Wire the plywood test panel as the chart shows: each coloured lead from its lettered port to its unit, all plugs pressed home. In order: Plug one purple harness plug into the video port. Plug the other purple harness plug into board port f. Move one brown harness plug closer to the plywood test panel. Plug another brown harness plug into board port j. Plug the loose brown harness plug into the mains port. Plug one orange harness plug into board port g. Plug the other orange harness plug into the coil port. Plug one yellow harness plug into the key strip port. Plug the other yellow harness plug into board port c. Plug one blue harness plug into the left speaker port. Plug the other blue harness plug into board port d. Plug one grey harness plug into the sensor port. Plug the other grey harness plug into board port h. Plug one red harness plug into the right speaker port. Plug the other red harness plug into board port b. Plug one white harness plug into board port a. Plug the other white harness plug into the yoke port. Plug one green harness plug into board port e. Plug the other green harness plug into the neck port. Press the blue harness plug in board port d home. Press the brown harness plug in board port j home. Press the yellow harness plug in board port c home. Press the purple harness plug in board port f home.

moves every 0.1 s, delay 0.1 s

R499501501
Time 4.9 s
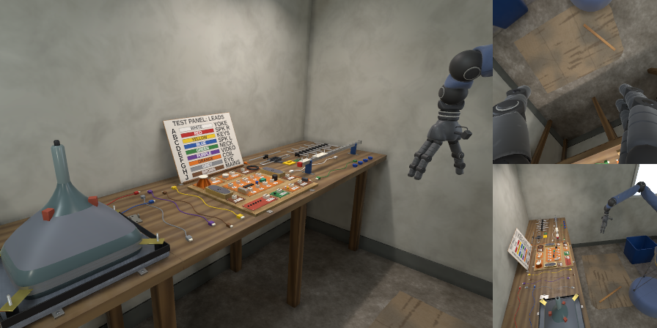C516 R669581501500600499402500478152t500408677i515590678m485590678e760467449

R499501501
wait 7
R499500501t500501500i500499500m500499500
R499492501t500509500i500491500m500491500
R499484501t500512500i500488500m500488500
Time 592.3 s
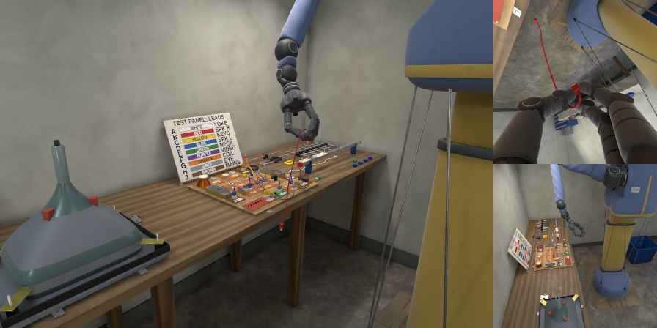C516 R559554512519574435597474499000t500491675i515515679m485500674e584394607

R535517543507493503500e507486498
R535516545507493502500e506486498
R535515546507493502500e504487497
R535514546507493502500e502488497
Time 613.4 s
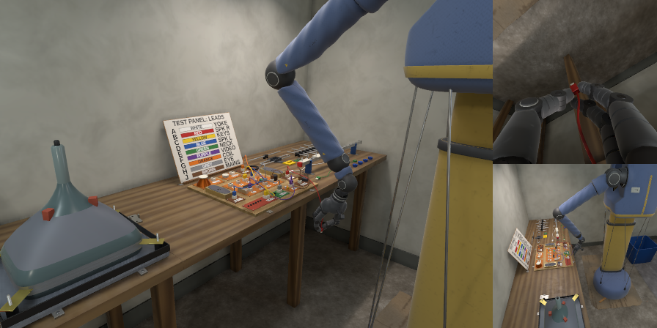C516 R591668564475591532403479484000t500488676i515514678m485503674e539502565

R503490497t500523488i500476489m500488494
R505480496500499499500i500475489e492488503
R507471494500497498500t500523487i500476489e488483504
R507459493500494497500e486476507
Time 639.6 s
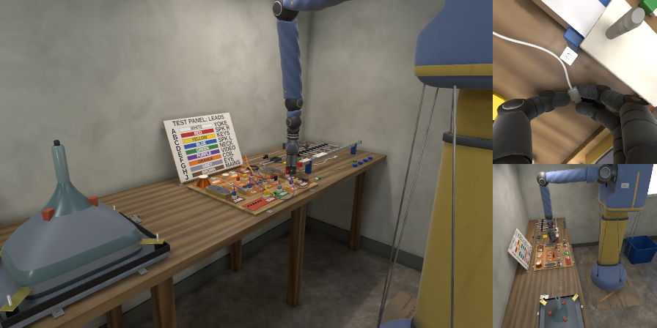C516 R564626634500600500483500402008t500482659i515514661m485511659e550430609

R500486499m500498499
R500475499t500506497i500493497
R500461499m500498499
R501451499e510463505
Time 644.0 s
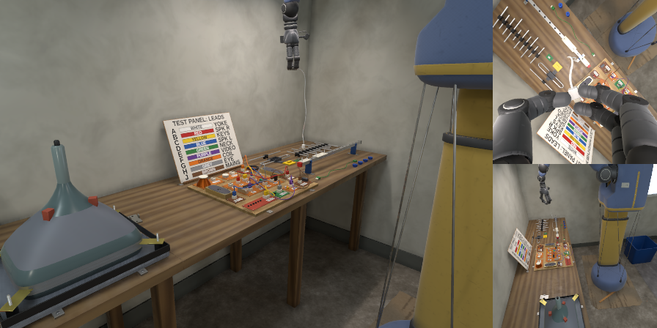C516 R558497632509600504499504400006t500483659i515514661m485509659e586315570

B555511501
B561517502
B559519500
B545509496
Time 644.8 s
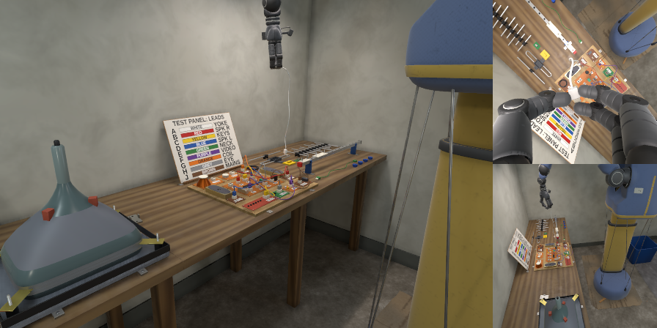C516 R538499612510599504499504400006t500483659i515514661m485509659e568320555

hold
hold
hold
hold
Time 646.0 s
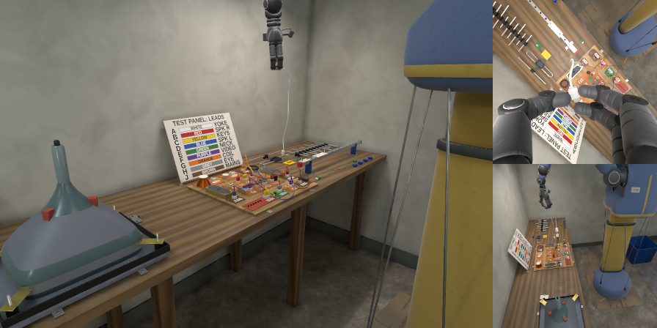C516 R538498610509599505501505400006t500483659i515514661m485509659e568318554

R503512513496485499500
R503516517495479499500
R504521521493473499500
R505523524492470499500
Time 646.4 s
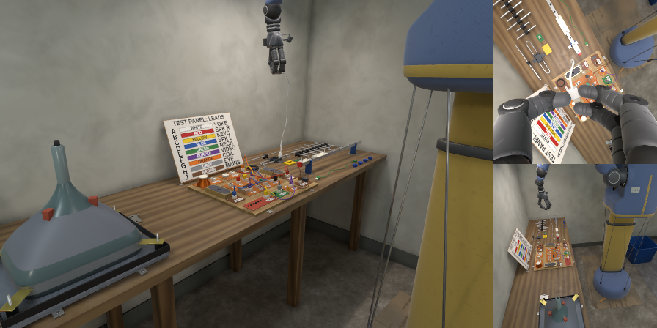C516 R539504617510600500529497404006t500483659i515514661m485509659e562325559

R506525526492468500500
R505525526492468501500
R505526524492468501500
R506528521492469502500
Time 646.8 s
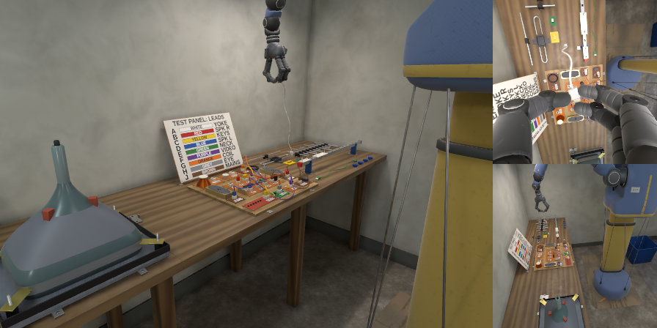C516 R541515628512599492569486429006t500483659i515514661m485509659e554338567

R508534514494471503500
R510539507496473503500
R513546498498476504500
R514551491499478504500
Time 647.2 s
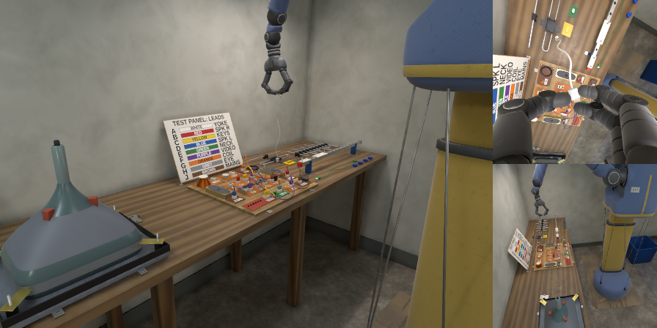C516 R545531632512599489591485462006t500482659i515514661m485509659e546352574

R516553485500481504500
R518553482501484504500
R522550479501487504500t500505498m500501501
R526547475502491503500
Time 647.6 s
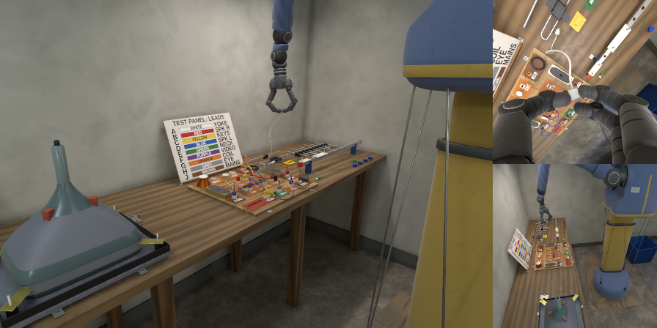C516 R552553626509599491598490486006t500482659i515514661m485509659e540368580

R529543472502495502500
R532541468502498502500
R534540468502500502500
R534540468502501502500
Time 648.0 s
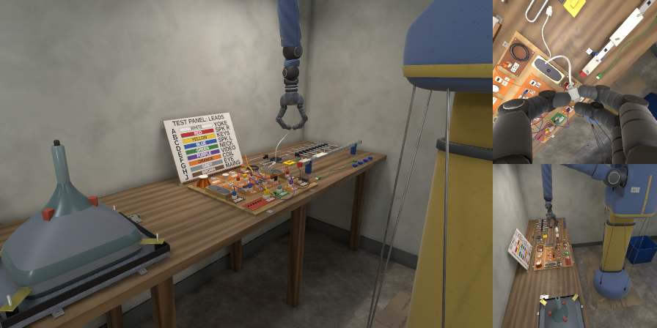C516 R564570614506600494599493490006t500482659i515514661m485510659e537382584

R534540468502500502500
R534540467502500502500
R534540467502500502500
R534540467502500502500
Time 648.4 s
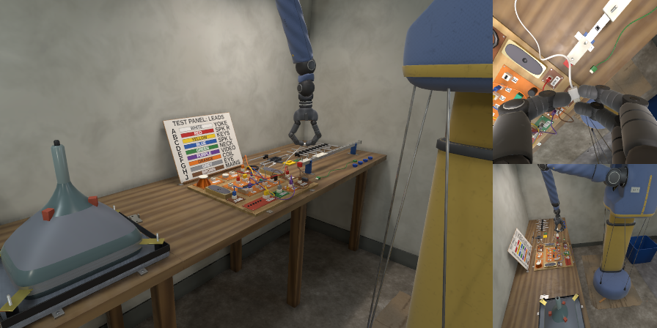C516 R578587600504600496599496490006t500482659i515514661m485510660e532402587

R534540468503500502500
R534540468502500502500
R533539468502500502500
R532538470
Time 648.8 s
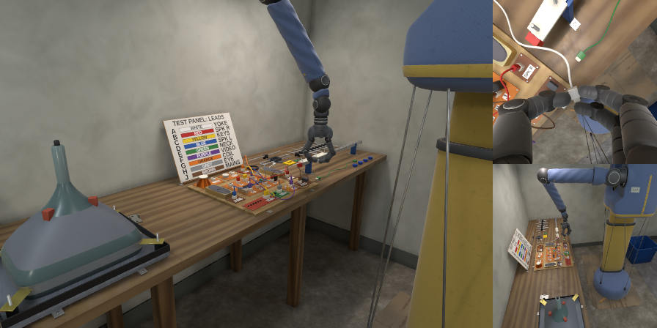C516 R592603587501600499599499490006t500482659i515514661m485510660e528428586

R531536472
R529535473501500501500
R527534473502500502500e501557489
R526534475503500502500e503557487
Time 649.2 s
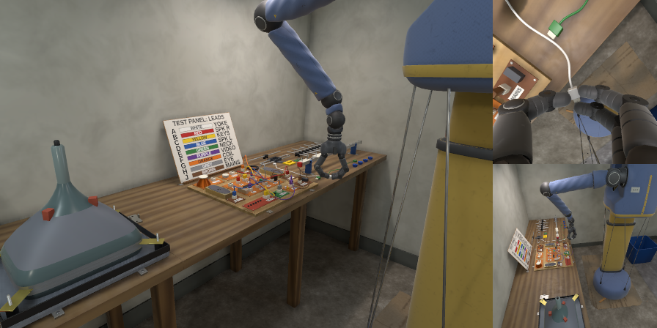C516 R604618576500600500599500490006t500482659i515514661m485510660e528453583

R525534476504500504500
R524535477506500506500
R520536480508500509500e523560490
R516536484510500511500m500498498e532554495
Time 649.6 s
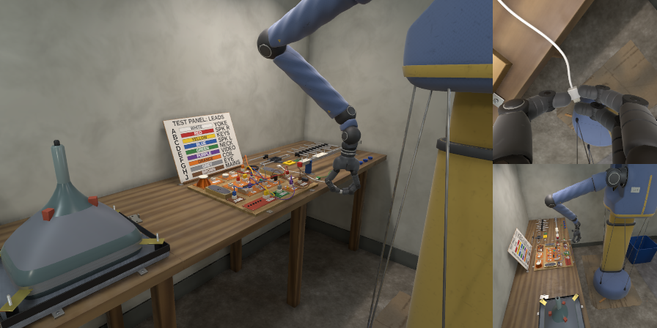C516 R613633567492599507599509490007t500482659i515514661m485510660e534479577

R512533491510500510500e534545498
R507529495509500509500e528538495
R502521498507500507500
R500513498504500505500
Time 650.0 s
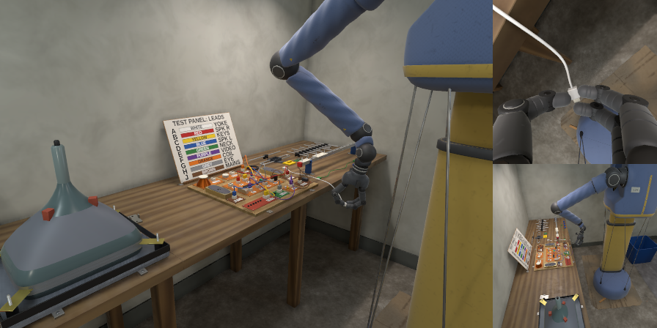C516 R616644565481597518597521492006t500482659i515514661m485509658e544493576

R499507499
R499503500501500501500
hold
R501500499
Rt500504498i500493495m500500501
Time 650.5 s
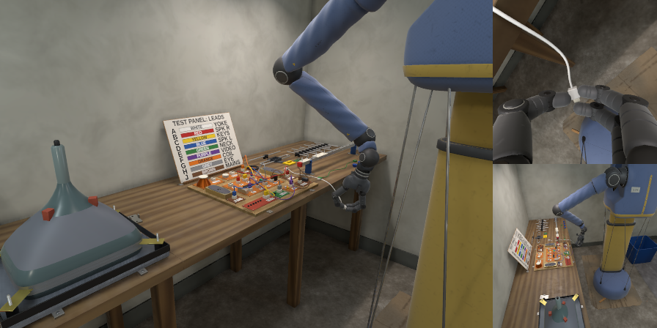C516 R616646565478595520597524492006t500482659i515514661m485509658e547498574

Rt500501500i500497499m500500501
Rt500499500i500501500m500501500
Rt500498500i500502500m500502499
Rt500496500i500504500m500504500
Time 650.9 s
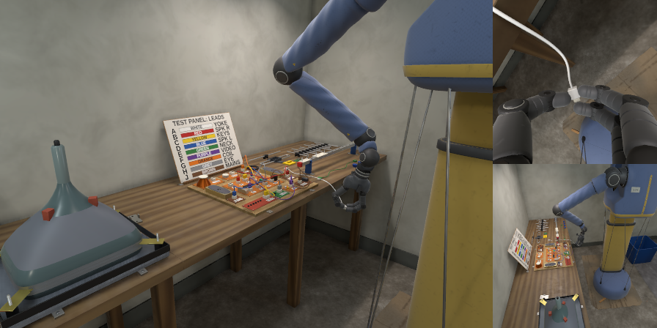C516 R616646565478595520597524492007t500482659i515514661m485509659e547498574

Rt500495500i500505500m500505500
Rt500492500i500509500m500513501
Rt500495499
Rm500509501
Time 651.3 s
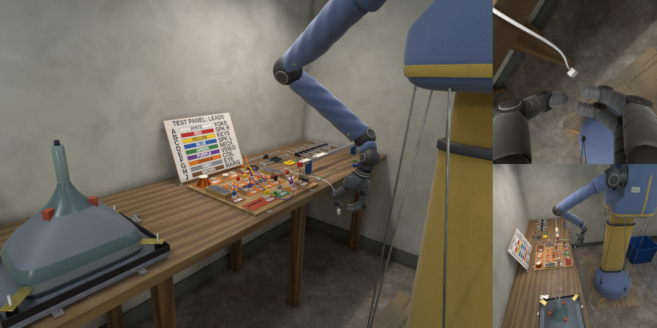C516 R616646565478595520597524492022t500475659i515521661m485518659e547498574

hold
hold
Ri500500499
hold
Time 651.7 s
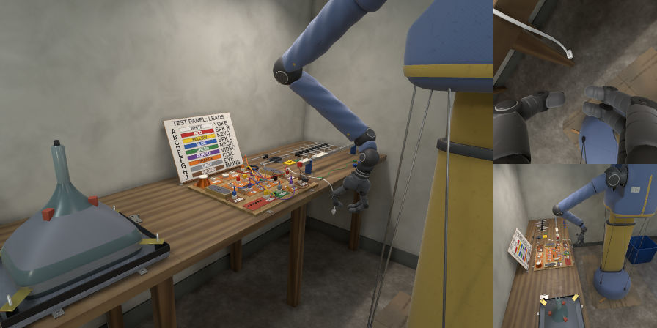C516 R616646565478595520597524492028t500473658i515525661m485524660e547498574

hold
hold
hold
Rt500501500
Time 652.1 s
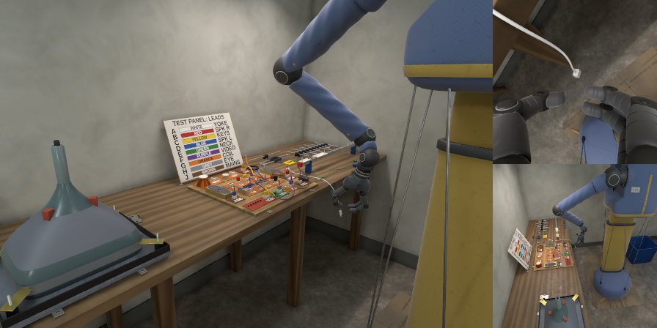C516 R616646565478595520597524492028t500473658i515524660m485524660e547498574

hold
R498501500
hold
hold
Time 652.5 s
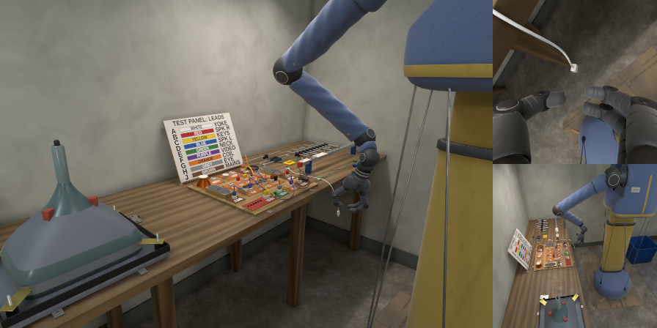C516 R615646565478595520597524492027t500474658i515524660m485524660e547498574

hold
hold
hold
hold
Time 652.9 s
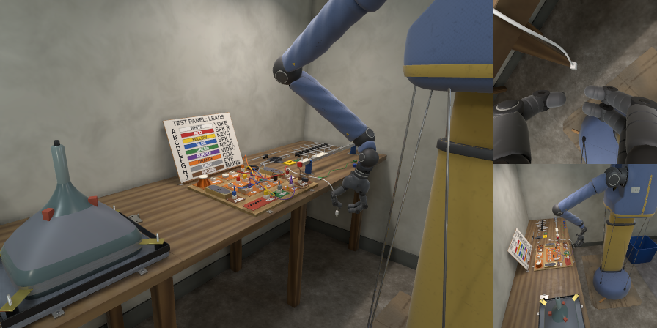C516 R615646565478595520597524492027t500474658i515524660m485524660e547498574

Rt500495506i500505506m500506506
Rt500479516i500523516m500524516
Rt500455520i500547519m500547519
Rt500445512i500551512m500551512
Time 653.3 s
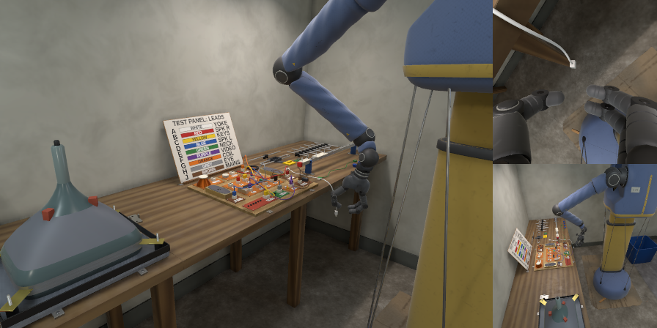C516 R615646565478595520597524492055t500461670i515539672m485539672e547498574

Rt500456502i500542502m500542502
hold
Rt500491498i500510498m500510498
hold
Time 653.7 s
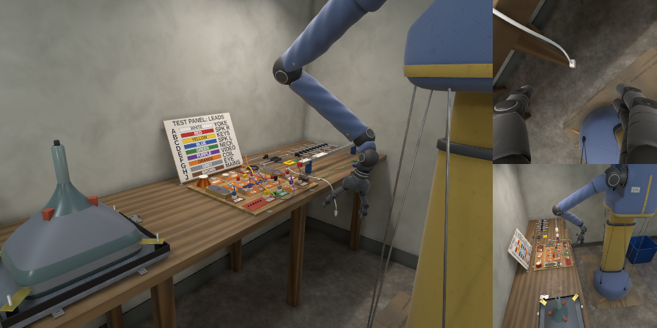C516 R615646565478595520597524492152t500410677i515588679m485588678e547498574

hold
R500500499500503501500m500501500
R500498499499507501500t500503500i500498500m500497500
R500496499498514502500t500511500i500489500m500488500
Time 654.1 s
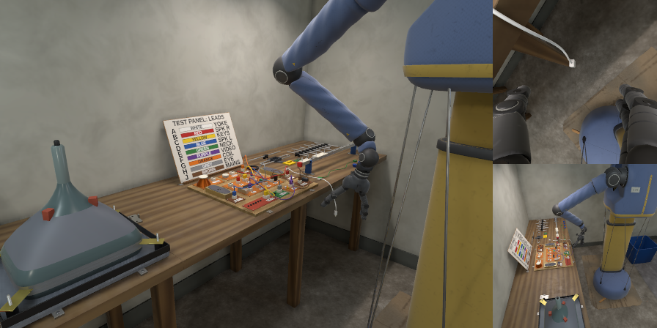C516 R615646565478595521596525489152t500408677i515590678m485590678e547497574

R500493500497520504500t500511500i500488500m500488500
R500491500496526506500t500510500i500489500m500489500
R500490499495530507500t500508500i500489500m500489500
R501490499494533507500t500507500i500489500m500489500e499487508
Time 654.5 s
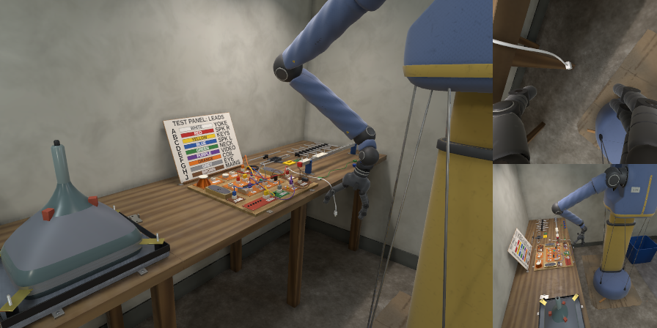C516 R615643565479595523586529459132t500421677i515576679m485576678e548493578

R500490499494533507500t500506500i500489500m500489500
R500489499494533507500t500506500i500489500m500489500
R500489499495533508500t500507500i500489500m500489500
R500489499495533508500t500508499i500489500m500488500
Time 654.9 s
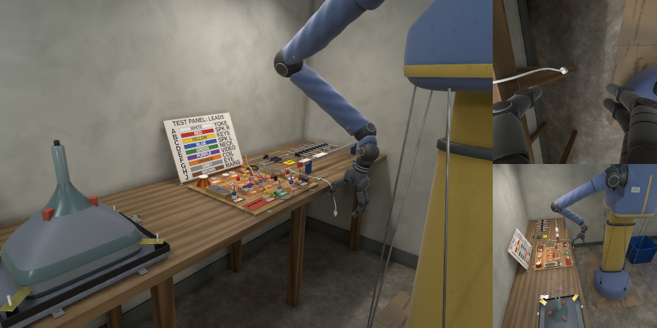C516 R615638565480595525553532422109t500430677i515562678m485562678e549489581

R498489499495533508500t500509499i500489500m500488500
R497489501495533509500t500509500i500489500m500488500e497485507
R496490500495533509500t500509500i500488500m500488500e496486505
R496490501495533509500t500509500i500488500m500488500e496485506
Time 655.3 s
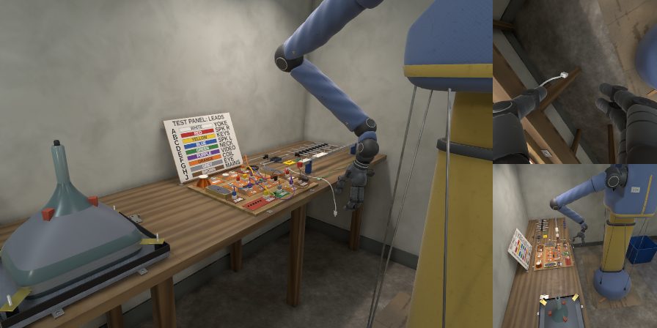C516 R614633565481594527506529405085t500440677i515549678m485547678e549484584

R494490501495533509500t500509500i500488500m500488500e496483506
R495489501495533509500t500510500i500488500m500488500e495483505
R495489501495533510500t500512500i500494500m500495500
R494489501496533510500t500512500i500494500m500495500
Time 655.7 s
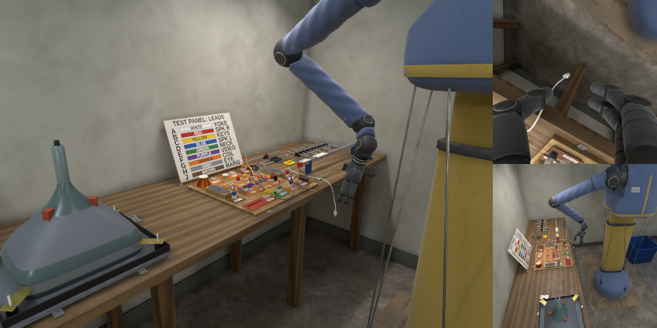C516 R612629566483594530458520412059t500452677i515535679m485533678e548478586

R494489501496533510500t500512500i500496500m500497500
R494490501496533510500t500504500i500498500m500499500
R495490502496532510500t500503499i500495499m500496499
R495490501496530510500t500506500i500499500m500499500
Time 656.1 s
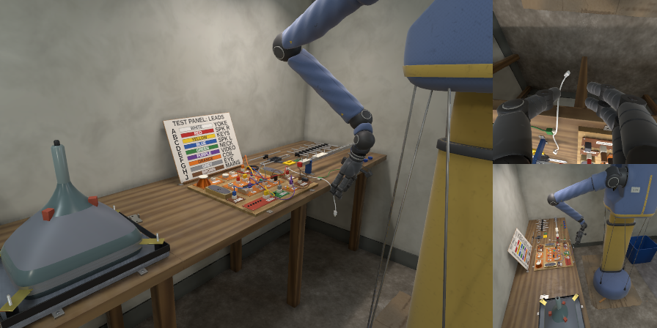C516 R609624567484593532419506441045t500463677i515531678m485530678e547472588

R496492501496526509500t500504499i500497499m500498499
R497494500497519507500t500501500i500501500m500501500
R498496500499513504500t500502500
R500498500500507502500
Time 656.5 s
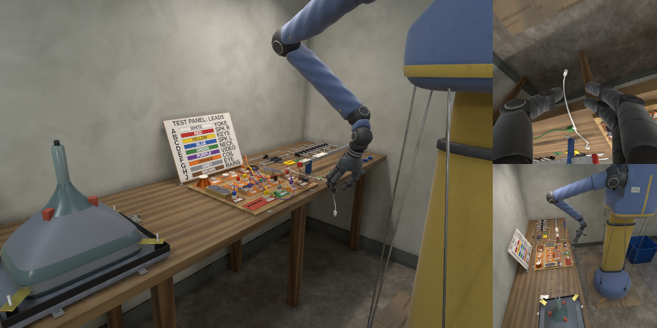C516 R608621568484593533404494471039t500467676i515529678m485529678e546469589

hold
hold
R503503499499497500500
R506507500498493500500t500499500i500501500m500501500
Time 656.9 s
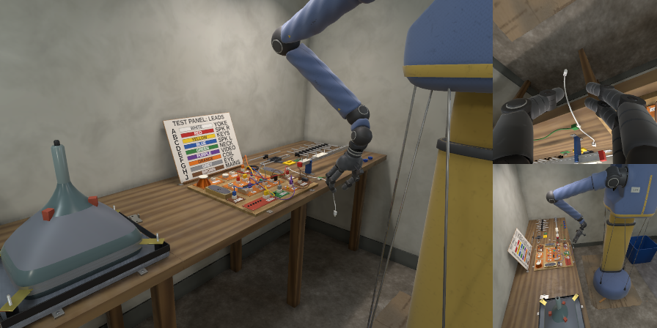C516 R608621568485593534403493475037t500469676i515529678m485529678e547469589

R512512502497487501500
R516516503495483501500
R521521504494478502500e525529500
R523524506494474503500e529532499
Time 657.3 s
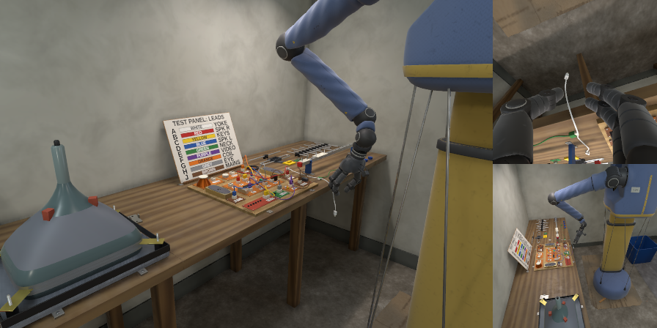C516 R612626569479595525410491457039t500468676i515530678m485530678e555478589

R520525509494472505500e531531499
R516524515495472506500
R509524520496472507500
R504523523497473507500
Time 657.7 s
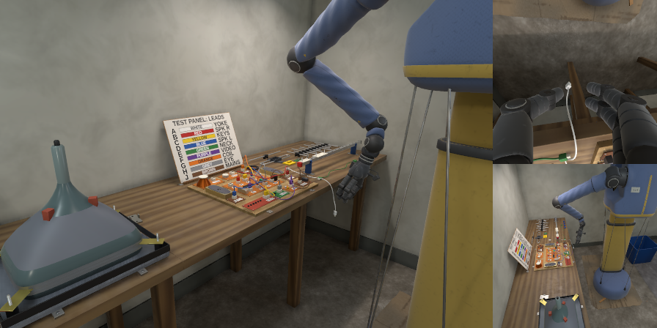C516 R620636573466594506434481427039t500468676i515530678m485530678e567490589

R498521522497477507500
R494520518498481507500
R491519512499486505500e516505502
R490515507500491503500e510501502
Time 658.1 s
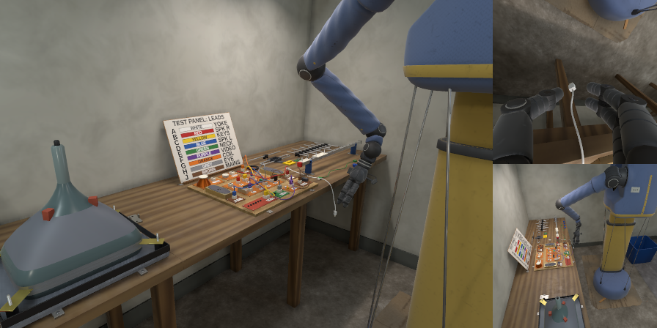C516 R618645581458590490463472411039t500468676i515530678m485530678e576496589

R491511503
R492507499
hold
R498501498
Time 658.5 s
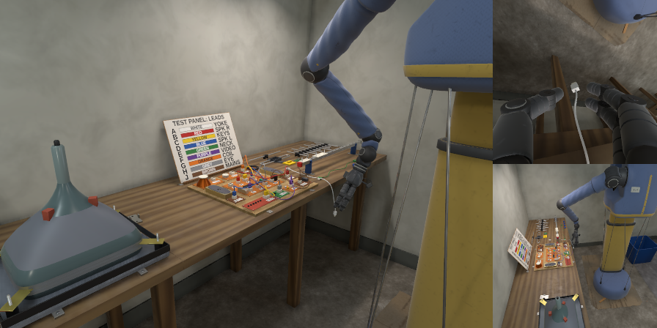C516 R615649583457589487468472409039t500468676i515530678m485530678e577496588

R500501499500500500500
hold
Rt500504500i500496500m500496500
R497503499500500501500t500505500i500495500
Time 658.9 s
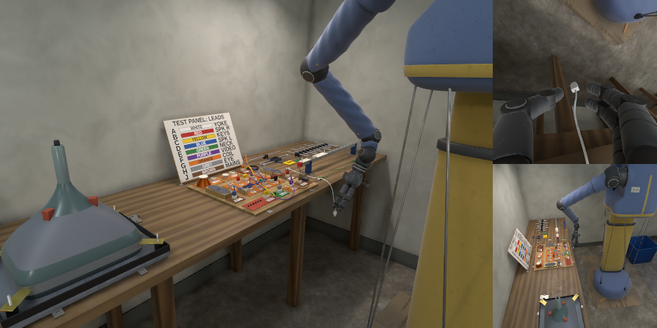C516 R615649583457589487468472409039t500468676i515530678m485530678e577496588

R494506499499499502500i500495500m500496500
R491510499498499502500t500501500i500499500m500499500
R490512500498499502500t500505499i500496499m500496499
R492511499t500501500i500499500m500499500
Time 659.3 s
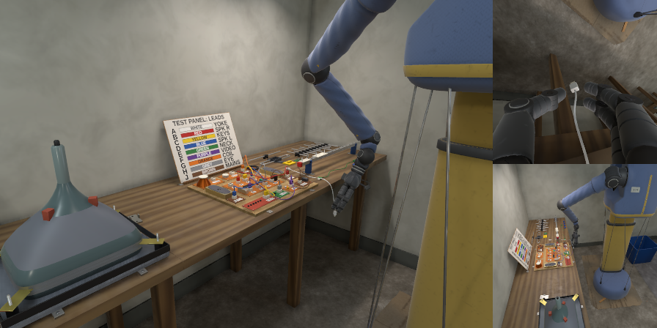C516 R612652583455588485470469410030t500473676i515526678m485526678e579498587

R495508499t500505498i500496499m500496499
R497504499t500501500i500499500m500500501
Rt500499501i500501501
Ri500502501
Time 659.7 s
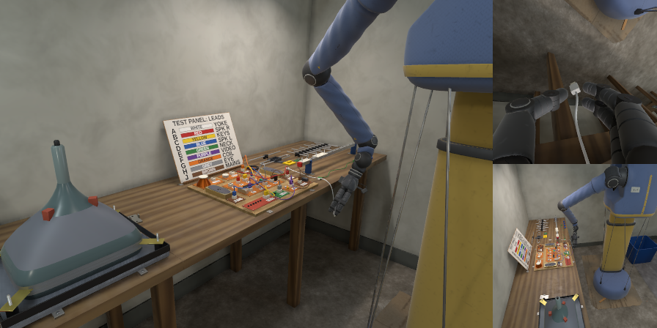C516 R610655583454587484471468410024t500476675i515523677m485524678e579499587

Rt500503501i500496500m500495500
Rt500505500i500495500
Rt500505500i500495500m500495500
Rt500505500i500495500m500495500
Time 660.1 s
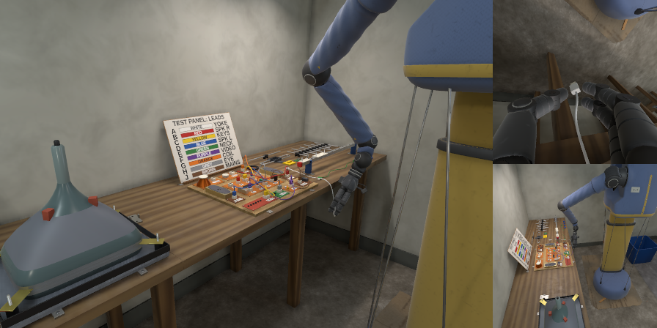C516 R610655583454587484471468410019t500478677i515520678m485521678e579499587

Rt500505500i500495500m500495500
Rt500505500i500495500m500495500
Rt500505500i500495500m500495500
Rt500500499i500500499m500495500
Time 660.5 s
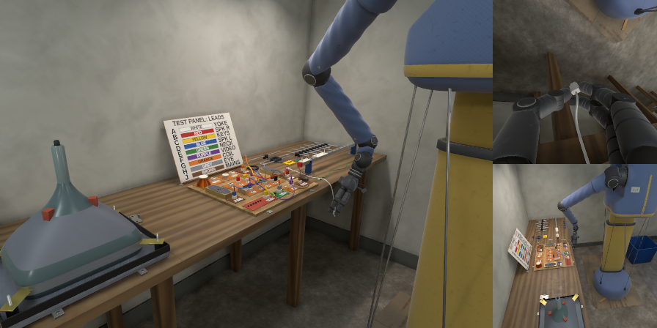C516 R610655583454587484471468410010t500483677i515516679m485515678e579499587

Rt500499499i500500499m500495500
Rm500495500
Rt500501500m500499500
Rt500505499i500496499m500498499
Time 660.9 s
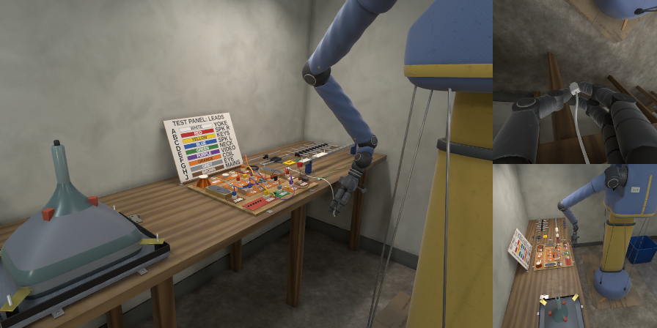C516 R610655583454587484471468410008t500482676i515517678m485510678e579499587

Rt500510497i500493498m500495497
Rt500511495i500490496m500493496
hold
Rt500509497i500488496m500496499
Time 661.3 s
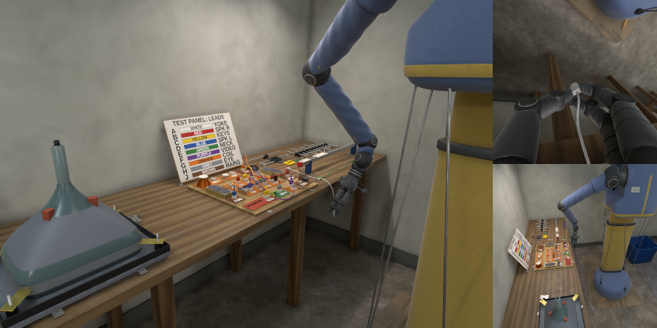C516 R610655583454587484471468410001t500487675i515517678m485504675e579499587

Rt500508497
Rm500499500
hold
R500498499t500509496i500486495m500498499
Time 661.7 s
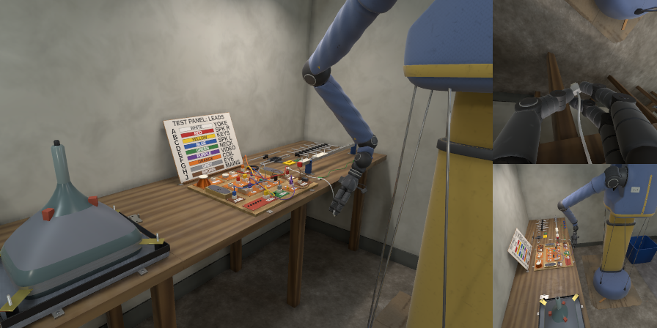C516 R610655583454587484471468410000t500487675i515517678m485502675e579499587

R501494498t500510496
R503486497
R504477495501498500500i500485495
R504466494502496500500e490473513
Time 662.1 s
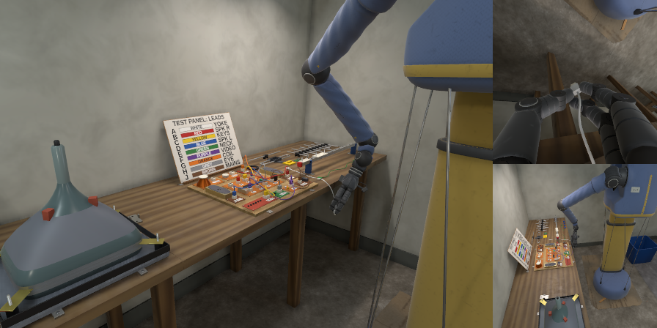C516 R611651582454588484471469410000t500487675i515517678m485502675e577496588

R504456494503493499500e485464516
R503449496503490498500e479455517
R498445497504488497500e470452513
R492444500504486495500
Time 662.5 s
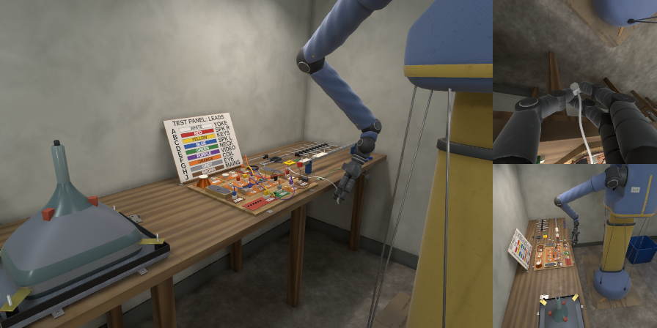C516 R612632580458589484480474406000t500487676i515517679m485502675e569479595

R485445501503486494500
R478448503502486493500
R473451504501486492500
R470452506500486491500
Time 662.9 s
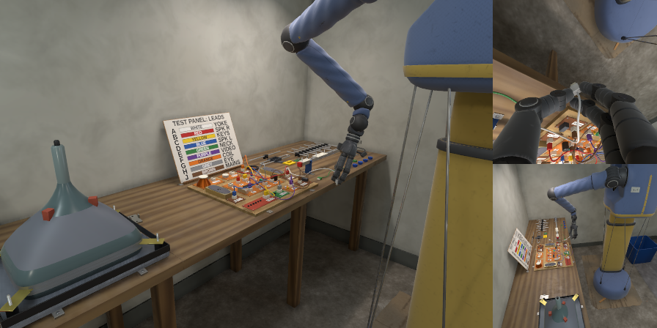C516 R606610581470594482497480402000t500487676i515517679m485502675e548456594

R468452506500487491500
R468452506500487490500
R468452506499486490500
R467451507499486490500
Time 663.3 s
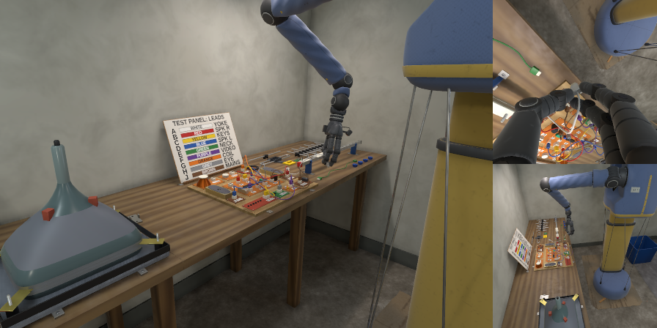C516 R593590584486597479512481403000t500487676i515517679m485502675e528428586

R466450507498486490500
R467451509498487492500i500484493m500498499
R470453511497488494500
R473455513497488495500e484452473
